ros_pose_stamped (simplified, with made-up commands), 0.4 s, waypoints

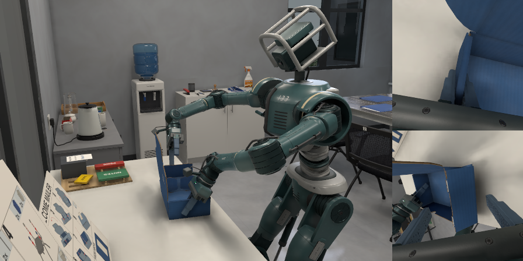R 492 -203 121, 11 68 -72, 10 -73 -68, 98. L 504 106 29, 57 0 -82, 0 -100 1, 9. Base. Camera 695 1235 635, -20 -94 -26, -98 21 -2
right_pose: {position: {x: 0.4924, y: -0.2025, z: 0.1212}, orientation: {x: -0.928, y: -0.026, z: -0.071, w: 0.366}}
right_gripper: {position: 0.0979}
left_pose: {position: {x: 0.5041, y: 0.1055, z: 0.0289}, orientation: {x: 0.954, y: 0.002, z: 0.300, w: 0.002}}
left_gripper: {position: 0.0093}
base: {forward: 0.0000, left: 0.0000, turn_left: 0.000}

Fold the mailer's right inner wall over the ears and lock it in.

right_pose: {position: {x: 0.5012, y: -0.1983, z: 0.1069}, orientation: {x: -0.920, y: 0.028, z: -0.073, w: 0.384}}
left_pose: {position: {x: 0.5042, y: 0.1056, z: 0.0279}, orientation: {x: 0.954, y: 0.003, z: 0.300, w: 0.002}}
left_gripper: {position: 0.0064}
base: {forward: 0.0000, left: -0.0001, turn_left: 0.000}
